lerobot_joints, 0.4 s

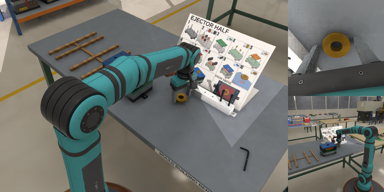R joints -21 -2 111 0 71 -69, 589 199 23, 0 0 -100, -100 0 0, 72. Base. Camera 25 -404 793, 38 62 -69, 86 -51 1
{"j1.pos": -20.7, "j2.pos": -1.5, "j3.pos": 110.6, "j4.pos": -0.2, "j5.pos": 70.8, "j6.pos": -69.4, "grip.pos": 66, "forward.pos": 0.0, "left.pos": 0.0, "turn_left.pos": 0.0}

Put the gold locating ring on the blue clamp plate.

{"j1.pos": -20.7, "j2.pos": -1.5, "j3.pos": 110.8, "j4.pos": -0.2, "j5.pos": 70.7, "j6.pos": -69.3, "grip.pos": 29, "forward.pos": 0.0, "left.pos": 0.1, "turn_left.pos": 0.0}
